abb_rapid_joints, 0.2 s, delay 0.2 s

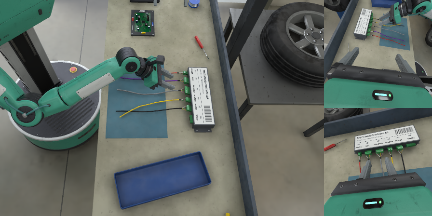R joints 56 -7 -62 79 -152 63 25, 653 259 81, 53 55 -64, 72 -69 0, 41. L joints -14 56 44 121 -82 84 -30, 449 466 202, 56 -54 -63, -70 -71 -2, 110. Torso joints 584. Camera 954 -217 937, -26 38 -89, 73 68 8
T_ROB_R: MoveAbsJ [55.8,-6.8,-62.4,78.7,-151.9,62.6,25.1], vmax, fine, tool0;
T_ROB_R: g_MoveTo 40.8;
T_ROB_L: MoveAbsJ [-13.6,55.8,44.2,120.8,-81.7,84.4,-30.4], vmax, fine, tool0;
T_ROB_L: g_MoveTo 110.0;
Set_torso [584.1];

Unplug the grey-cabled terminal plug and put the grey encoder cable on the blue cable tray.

T_ROB_R: MoveAbsJ [59.8,-8.0,-68.3,71.9,-149.7,56.8,28.9], vmax, fine, tool0;
T_ROB_L: MoveAbsJ [-13.6,55.8,44.2,120.8,-81.6,84.4,-30.4], vmax, fine, tool0;
